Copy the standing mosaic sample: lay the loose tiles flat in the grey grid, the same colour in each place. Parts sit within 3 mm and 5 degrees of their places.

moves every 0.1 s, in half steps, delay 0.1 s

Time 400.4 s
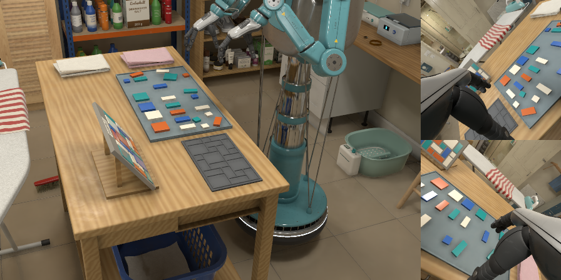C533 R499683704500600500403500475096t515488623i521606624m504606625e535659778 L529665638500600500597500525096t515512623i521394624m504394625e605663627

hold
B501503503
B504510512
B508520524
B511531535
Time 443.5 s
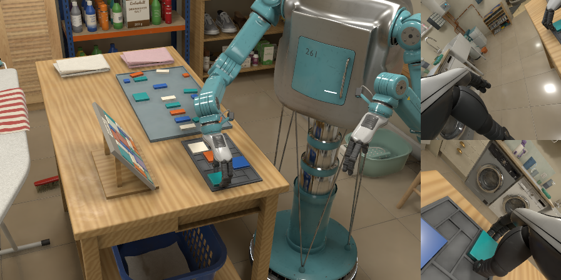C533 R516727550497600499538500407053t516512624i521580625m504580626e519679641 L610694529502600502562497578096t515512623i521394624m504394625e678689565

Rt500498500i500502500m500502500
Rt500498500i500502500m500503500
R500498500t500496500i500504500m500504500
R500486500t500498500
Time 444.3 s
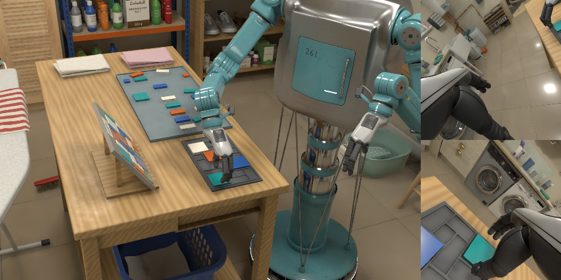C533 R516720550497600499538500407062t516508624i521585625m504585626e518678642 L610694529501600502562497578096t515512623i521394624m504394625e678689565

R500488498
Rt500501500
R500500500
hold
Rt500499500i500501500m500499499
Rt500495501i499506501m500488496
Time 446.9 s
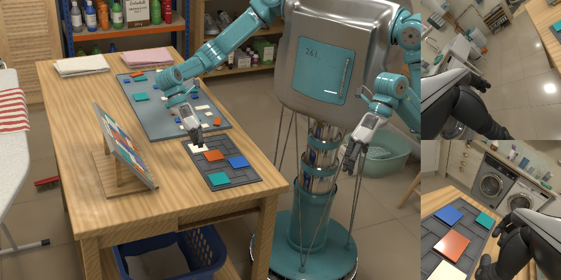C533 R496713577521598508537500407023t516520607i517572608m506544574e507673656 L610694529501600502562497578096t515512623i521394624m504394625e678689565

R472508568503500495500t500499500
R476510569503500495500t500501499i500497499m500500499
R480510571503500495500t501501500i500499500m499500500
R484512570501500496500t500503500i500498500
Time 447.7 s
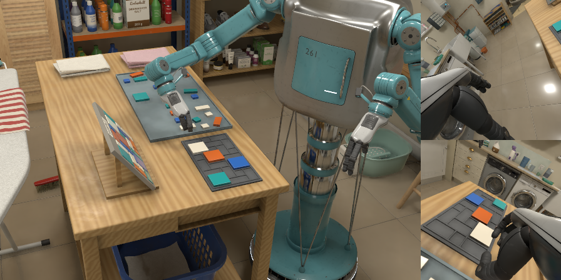C533 R488718606527596510536499407019t517523606i517571607m506544574e506672678 L610694529501600502562497578096t515512623i521394624m504394625e678689565

R499522571502500498500
R500522565502500498500
R502522555502500498500
R503522540
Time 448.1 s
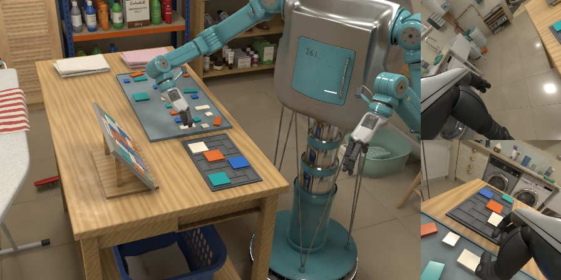C533 R488722621528595510536499407019t517523606i517571607m506544574e508670689 L610694529501600502562497578096t515512623i521394624m504394625e678689565

R503522526
R501516514
R501508506
hold
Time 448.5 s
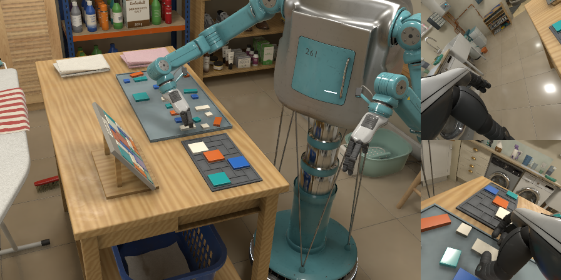C533 R488726626529595511536500407019t517523606i517571607m506544574e510670693 L610694529501600502562497578096t515512623i521394624m504394625e678689565

hold
R500516500
R500530500t500502500i500498500
R500524498t500504500i500495500
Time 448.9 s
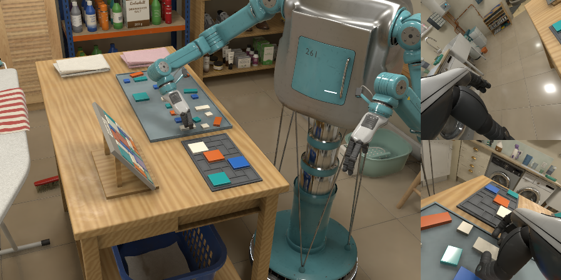C533 R489728626529595511536500407019t517523606i517571607m506544574e510671693 L610694529501600502562497578096t515512623i521394624m504394625e678689565

R500510500t500504500
Rt500503500i501495500
R500504502t500502500i501495500
Rt500497500i501495500
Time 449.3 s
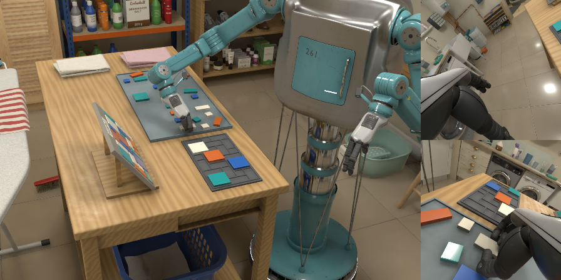C533 R488730626528595511536500407012t517528606i518565608m506544574e510672692 L610694529501600502562497578096t515512623i521394624m504394625e678689565

Rt500498500i500499500
Rt500502499i500498499m500500498
R500498500t500506499i500497498m500500497
R500484500i500496498m500500497
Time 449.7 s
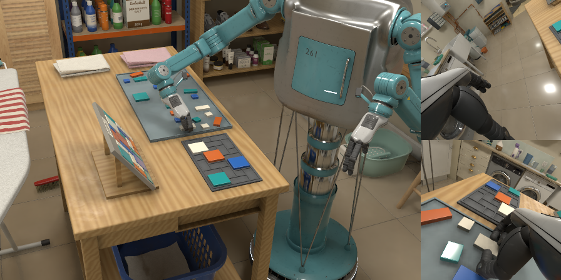C533 R488730626529595511536500407011t518527606i518564608m506544573e510672692 L610694529502600502562497578096t515512623i521394624m504394625e678689565

R502470498t500506498i501493498m500500497
R509466494t500507497m500500497
R521466490m500500497
R541470480t500504498i501494497m500500497
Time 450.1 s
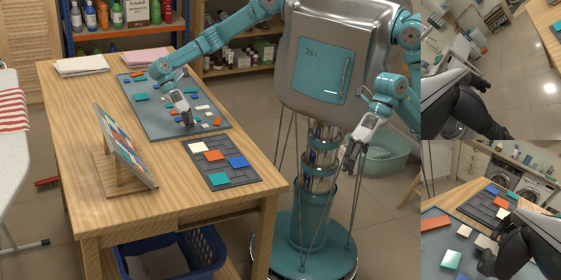C533 R490725625528595511536500407010t518528607i518564609m506544569e510671694 L610694529502600502562497578096t515512623i521394624m504394625e678689565

R561478468t500502499i501496498m500500497
R578488459i501495498m500500497
R585500456500500498500t500503498m500501498e524526496
R578512461t500504498i501494497m500501498e527530491
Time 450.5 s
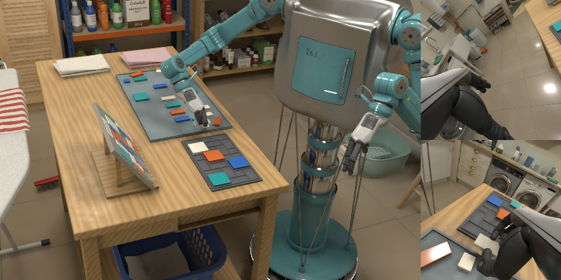C533 R503721618528595511536500407010t518528607i518564608m506544566e512671696 L610694529502600502562497578096t515512623i521394624m504394625e678689565

R565520468t500505498m500501498
R543526480
R524526487
R511518494m500500499
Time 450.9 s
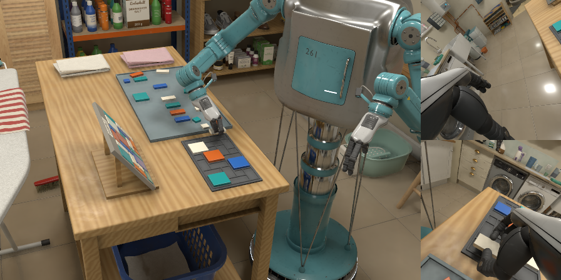C533 R515726612529595511536500407011t518528607i518564608m506545563e517677694 L610694529502600502562497578096t515512623i521394624m504394625e678689565

hold
hold
hold
R498506500502500498500
R498512500504498497500
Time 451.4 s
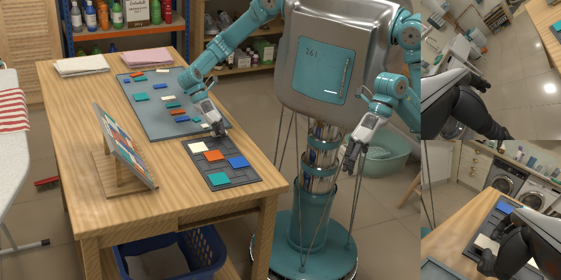C533 R516727612529595511536500407011t518528607i518564608m506545563e518678693 L610694529502600502562497578096t515512623i521394624m504394625e678689565

R498514498
R500514500t500504498i501495498
R500510500t500501499i500498499
R500506500t500499500i500501500
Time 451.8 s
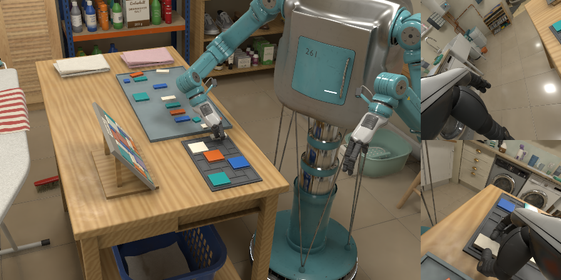C533 R516730612530595513537501407011t518528607i518564608m506545563e518679692 L610694529502600502562497578096t515512623i521394624m504394625e678689565

R500504500t500498500
Rt500497500i500503500
hold
R500498500500500498500t500499500i500502500m500500501
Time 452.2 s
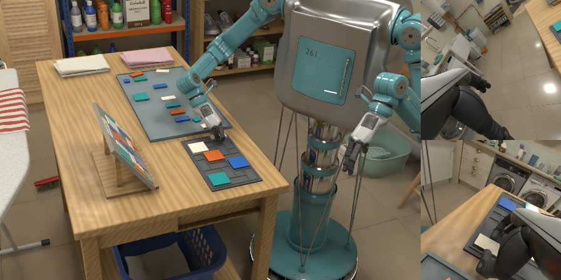C533 R516731612530595513537501407015t518526607i518566608m506545563e518679692 L610694529502600502562497578096t515512623i521394624m504394625e678689565

R500484500t500501500m500499504
R496472503500500500500t499499500i499503500m500498507
R486468511t499497499i499504499m500499507
R474468523500496500500m500500506
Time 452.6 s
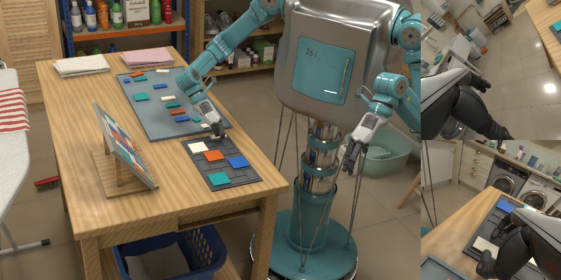C533 R516727612530594513537501407016t517525607i517569608m506543568e517678692 L610694529501600502562497578096t515512623i521394624m504394625e678689565

R456472549500492500500m500500504
R447478575498490500500m500500503
R456488602498490502500
R475498616500488502500
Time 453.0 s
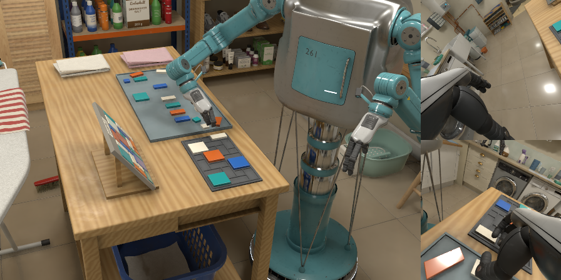C533 R506722624529595513542500409019t517523606i517571607m506543573e514672698 L609694529501600502562497578096t515512623i521394624m504394625e678689565

R498508610500488500500
R513516593500490500500
R516522566
R514522542500496500500
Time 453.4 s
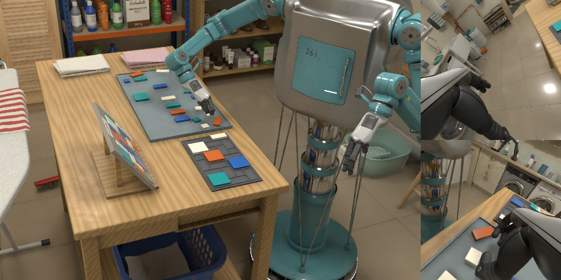C533 R506724646527595515549500413019t517523606i517571607m506543574e517663713 L610694529501600502562497578096t515512623i521394624m504394625e678689565

R508516521
hold
hold
hold
R500516498
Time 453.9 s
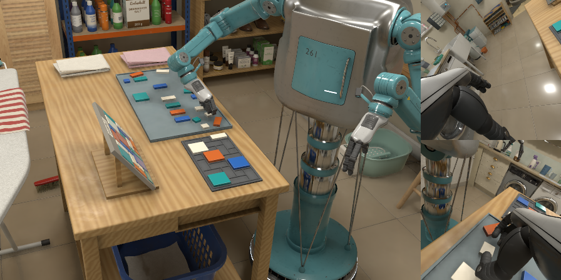C533 R507726650527595515550499413019t517523606i517571607m506543574e520662716 L610694529502600502562497578096t515512623i521394624m504394625e678689565

R500528498t500502500i500498500
R500524498t500505500i500495500
hold
Rt500504500i501495500
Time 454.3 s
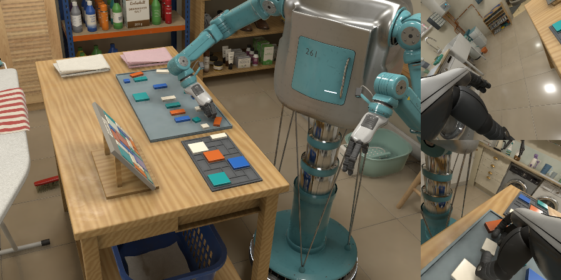C533 R507730650527595515550499413017t517524606i517569607m506543574e520664715 L610694529502600502562497578096t515512623i521394624m504394625e678689565

Ri501495500
R502504502500500500500t500502500i501495500
R502504502t500503500i500495500
Rt500500499i500499500
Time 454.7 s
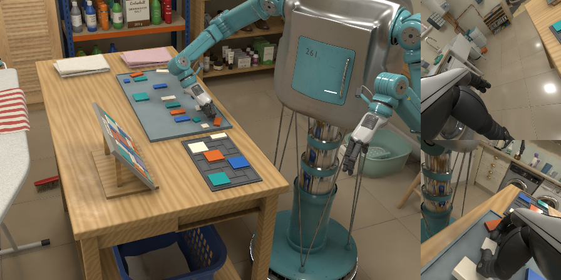C533 R507730650527595515550500413011t518527606i518563608m506543574e520664715 L610694529501600502562497578096t515512623i521394624m504394625e678689565

R500502502t500503498i500497498m500500498
R500488502t500506498i501495497m500500497
R500472498m500500497
R499464484i501493498m500500497
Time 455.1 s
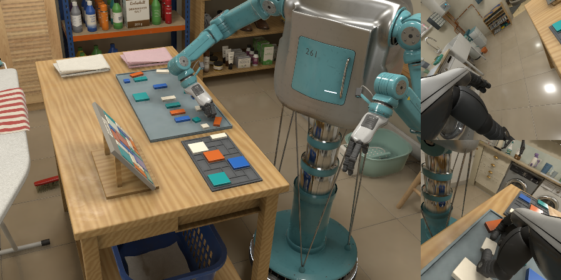C533 R507729650527595515550500413011t518528606i518563608m506543572e520664715 L610694529502600502562497578096t515512623i521394624m504394625e678689565

R500466465500504500500t500503498i501495498m500500497
R496472434500508500500t500502498i501496498m500500497
R495478405500510500500m500500497
R493488385500512500500e476546423
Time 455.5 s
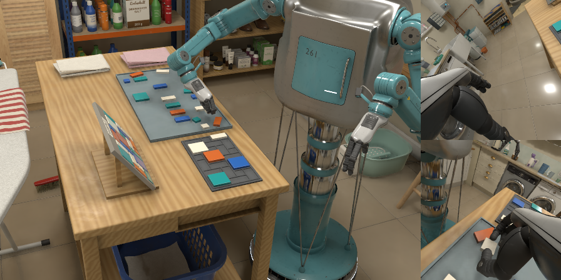C533 R507722642527595515547500412010t518528607i518564608m506543568e517663713 L610694529502600502562497578096t515512623i521394624m504394625e678689565

R494498377500512500500t499503498i500495498m500501498
R495510385498512500500t500503498m500501498
R497520405498510500500t500504498i501494498m500501498
R498528433498508500500t500505497i501493497m500501498
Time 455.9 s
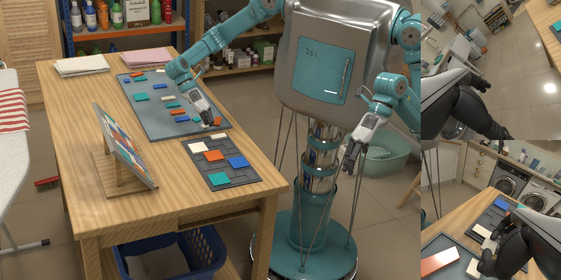C533 R506722615528595513539500408011t518528607i518564608m506544565e512675691 L610694529502600502562497578096t515512623i521394624m504394625e678689565

R499528460
R499518482t500506497i502492496m500500499
Rt499505498i501493497m500500499
Rt500502498i501495498
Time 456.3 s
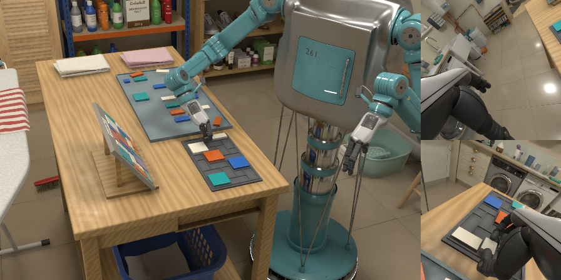C533 R505727608529595512537500407011t518528607i518564608m506545563e513677686 L610694529502600502562497578096t515512623i521394624m504394625e678689565

R500500500m500500501
Rt500502498m500499502
R498504498502500498500
R498508498503500495500m500500502
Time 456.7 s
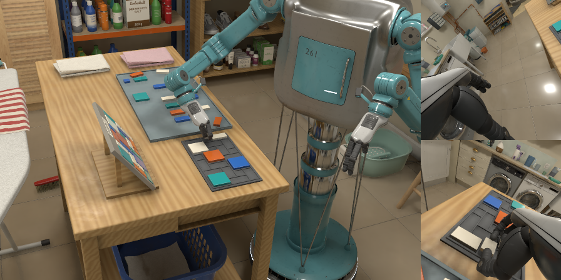C533 R505727608529595511537500407011t518528607i518564608m506544564e513677685 L610694529502600502562497578096t515512623i521394624m504394625e678689565

R498512498501500496500
R498514500
R500514500500500498500t499501499i500498499
R500510500t500500501i500499500m500500499
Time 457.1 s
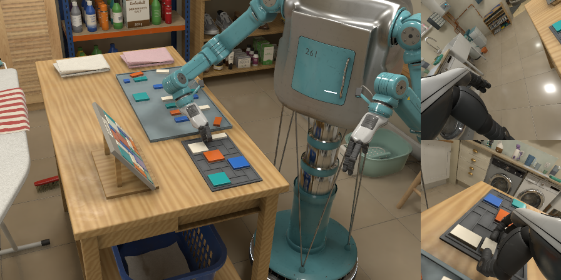C533 R505729607531594512537500407011t518528607i518564608m506545566e513678684 L610694529502600502562497578096t515512623i521394624m504394625e678689565

Rt500499500i500501500
Rt500498500i500502500
Rt500497500i500503500
Rt500499500i500503500m500499502
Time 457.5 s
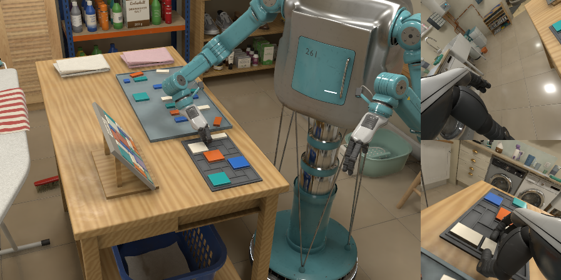C533 R505730607532594512537500407012t518527607i518565608m506545565e513678684 L610694529501600502562497578096t515512623i521394624m504394625e678689565

R500492500m500499505
R500478500m500500506
R495468507t499497499i499504499m500500506
R489468518m500500504
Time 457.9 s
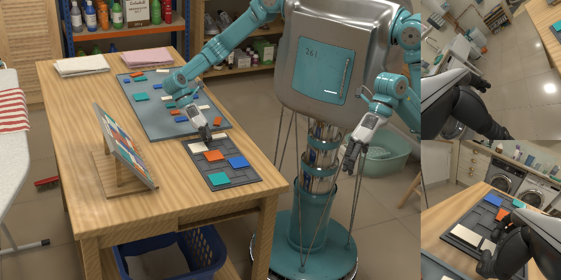C533 R505728607532594512537500407015t518526607i518567608m506544569e513678684 L610694529502600502562497578096t515512623i521394624m504394625e678689565

R475472539500500502500
R458476561m500500501
R443482579m500500501
R438492593500500502500
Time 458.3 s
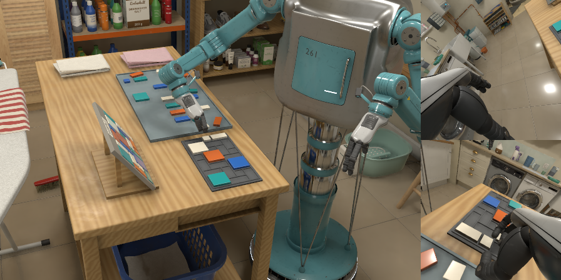C533 R500722615531594512537500407019t517523606i517571607m506544573e511673690 L610694529501600502562497578096t515512623i521394624m504394625e678689565

R439502590498500502500
R446512581498500502500
R459520562
R473524542
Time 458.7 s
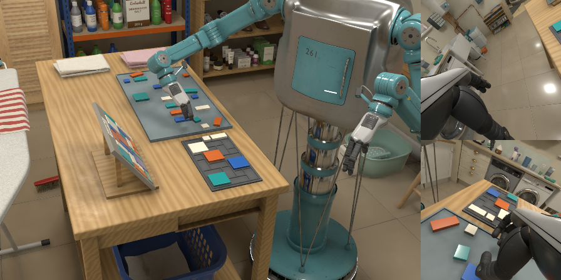C533 R487722634529595511536499407019t517523606i517571607m506544574e510667699 L610694529501600502562497578096t515512623i521394624m504394625e678689565

R484522523
hold
hold
hold
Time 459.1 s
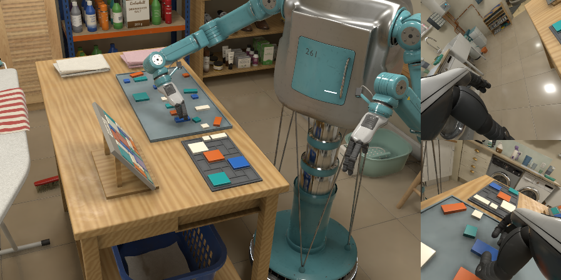C533 R483726640529595511536499407019t517523606i517571607m506544574e510667700 L610694529501600502562497578096t515512623i521394624m504394625e678689565

R498516500
R498528502t500503500i500498500
R500524502t500505500i500495500
R500510500
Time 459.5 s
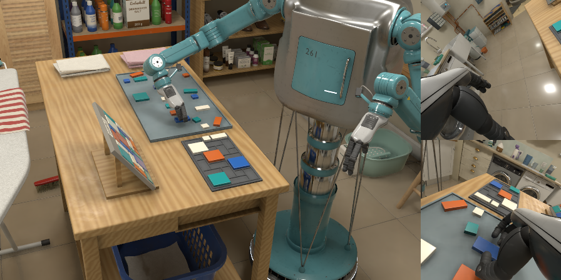C533 R483729640529595511537500407019t517524606i517571607m506544574e510668699 L610694529502600502562497578096t515512623i521394624m504394625e678689565

R500504500t500503500i500495500
Rt500502500i501495500
R500504502t500502500i501495500
Rt500501500i500498500
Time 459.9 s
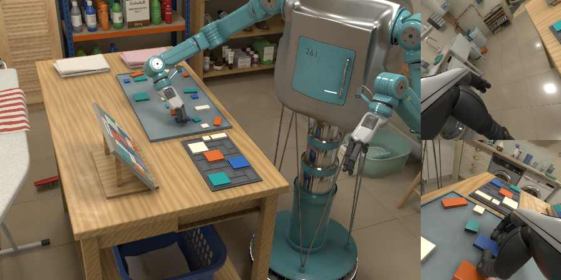C533 R483730640529595511537500407011t518528606i518565607m506544574e510668698 L610694529501600502562497578096t515512623i521394624m504394625e678689565

Rt499500499
R500502502t500503498i501496498m500500497
R500488502t500505498i501494497
R502472500m500500497
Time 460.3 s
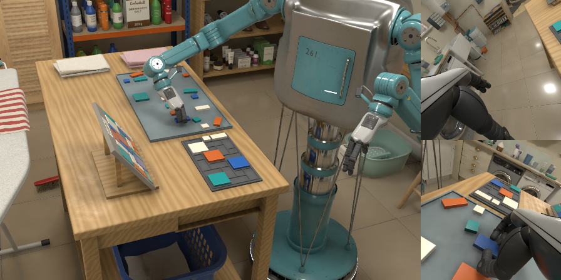C533 R483730640529595511537500407011t518528606i518564608m506544573e510668698 L610694529501600502562497578096t515512623i521394624m504394625e678689565

R508466490t500502499i501496498m500500497
R518468476t499500499i500498499m500500497
R534474455m500500497
R547478436m500500497
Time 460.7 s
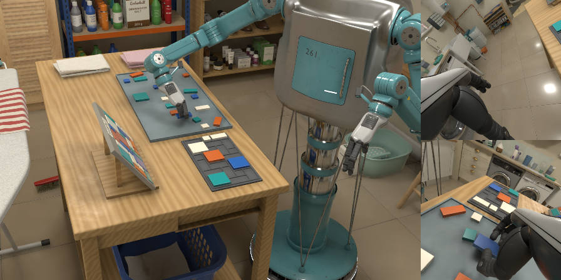C533 R485724638529595511537500407011t518528607i518564608m506544569e510666700 L610694529502600502562497578096t515512623i521394624m504394625e678689565

R559484420t500503499i500496499
R565490413
R567500410
R565508413i501495498
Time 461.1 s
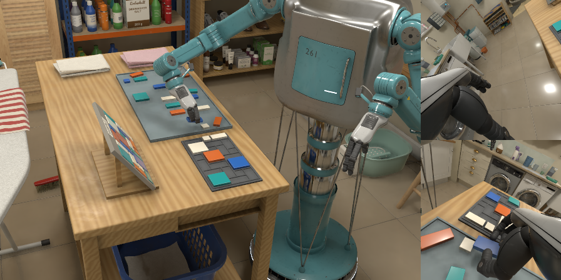C533 R496721622529595512537500407011t517528607i518564608m506544566e511670696 L610694529502600502562497578096t515512623i521394624m504394625e678689565

R559514422i501496498m500501499
R549520436i501495498
R534524455t501504498m500500499
R521524472t500502498i500496498
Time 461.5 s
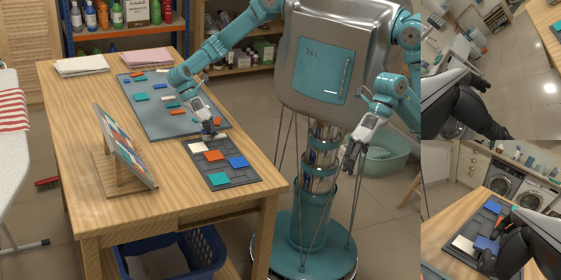C533 R509724606529595512537500407011t518528607i518564608m506545565e513677686 L610694529502600502562497578096t515512623i521394624m504394625e678689565

R510516486
Ri501496498
Rm500500501
hold
